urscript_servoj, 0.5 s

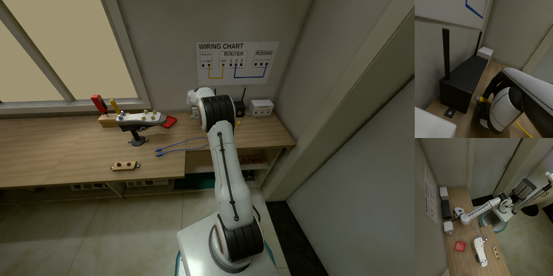R joints 11 40 77 -76 78 110, 724 -309 813, 25 -24 -94, -38 -92 14, 0, tips 25 51 153, 26 81 156, 9 63 89, -14 61 79, -31 59 72. Torso joints 355. Base. Camera 16 121 1424, 64 -30 -71, -42 -91 0
servoj([0.1846, 0.7052, 1.3454, -1.3221, 1.3630, 1.9168])
rq_move(255)
set_thumb([0.025, 0.051, 0.153])
set_index([0.026, 0.081, 0.156])
set_middle([0.009, 0.063, 0.089])
set_ring([-0.014, 0.061, 0.079])
set_little([-0.031, 0.059, 0.072])
set_torso([0.355])
set_base([0.000, 0.000, 0.0000])

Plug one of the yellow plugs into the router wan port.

servoj([0.1889, 0.7472, 1.2663, -1.3130, 1.4100, 1.8237])
set_thumb([0.028, 0.069, 0.144])
set_index([0.028, 0.067, 0.149])
set_middle([0.009, 0.064, 0.089])
